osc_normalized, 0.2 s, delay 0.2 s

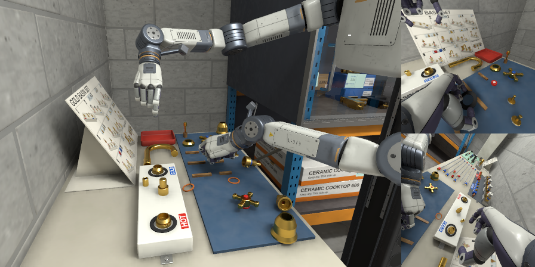R 653 -151 212, 0 -1 -100, 8 100 -1, 40, tips 15 9 117, 15 85 117, 6 43 75, -10 40 66, -22 39 60. L 458 -162 46, -13 -54 -83, -95 32 -6, 25, tips 16 -19 107, 16 -75 108, 6 -44 70, -10 -40 62, -21 -40 57. Base. Camera 680 586 416, -20 -92 -35, -98 21 2

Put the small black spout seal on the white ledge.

[0.000, 0.000, 0.000, 0.000, 0.000, 0.000, 0.17, 0.000, 0.000, 0.000, 0.000, 0.000, 0.000, 0.000, 0.000, 0.000, 0.000, 0.000, 0.000, 0.000, 0.000, 0.000, 0.185, 0.176, 0.086, 0.045, 0.006, 0.004, 0.51, 0.000, 0.000, 0.000, 0.000, 0.000, 0.000, 0.000, 0.000, 0.000, 0.000, 0.000, 0.000, 0.000, 0.000, 0.000, 0.000, 0.000, 0.000]
